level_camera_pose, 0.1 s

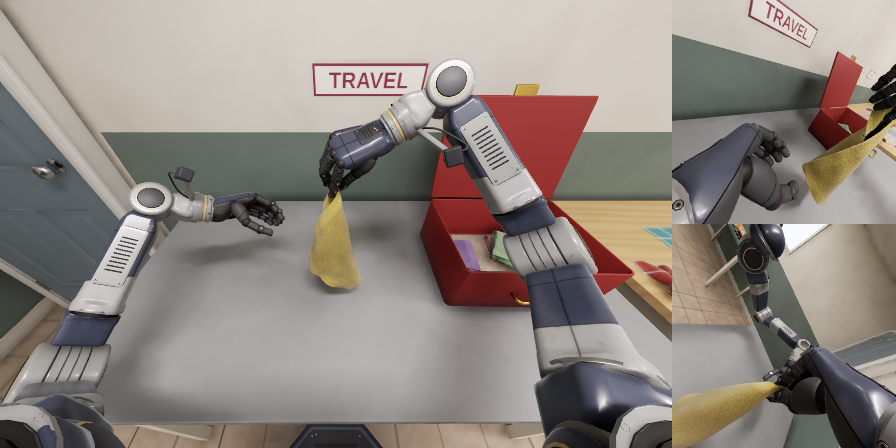R -1 242 370, -39 90 21, -84 -26 -47, 0, tips 16 44 124, 23 54 127, 2 47 124, -13 47 122, -28 49 109. L -152 365 403, 80 54 -28, -32 -1 -95, 35, tips 15 -22 124, 21 -72 125, 4 -73 125, -12 -73 122, -27 -75 109. Base. Head 0 42. Camera 1407, 0 67 74, 100 0 0
R500560343461590521416474453000t500500500i500500500m500500500r500500500l500500500 L462591351580554472468499405035t500500500i500500500m500500500r500500500l500500500 B500500500 E500500

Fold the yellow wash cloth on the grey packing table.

R500560342460590518419474447000t504534481i496476489m502493496 L463592352580553470465499406035m500501499
